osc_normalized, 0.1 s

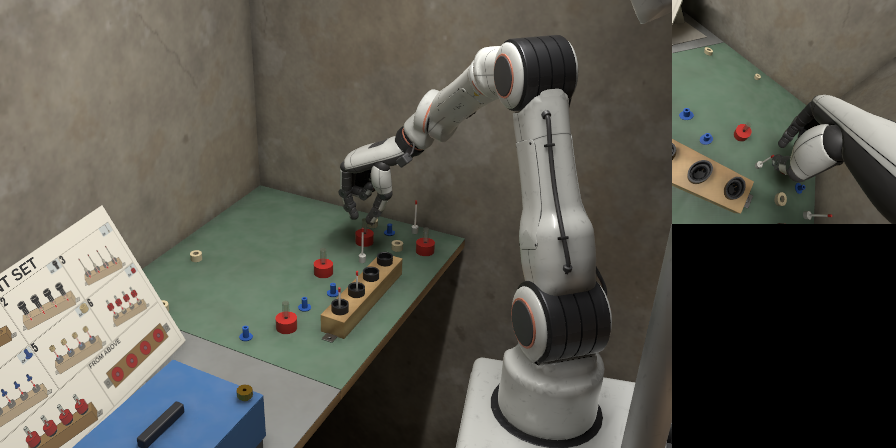R 472 -466 120, 7 -2 -100, 97 -24 7, 5, tips 21 47 176, 22 86 178, 9 62 106, -14 57 93, -31 56 84. Base. Camera 115 1012 959, 24 -84 -49, -96 -27 -1

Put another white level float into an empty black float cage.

[-0.002, -0.001, -0.024, 0.000, 0.000, 0.000, 0.92, 0.000, 0.000, 0.000, 0.000, 0.000, 0.000, 0.000, 0.000, 0.000, 0.000, 0.000, 0.000, 0.000, 0.000, 0.000, 0.000, 0.000, 0.000]
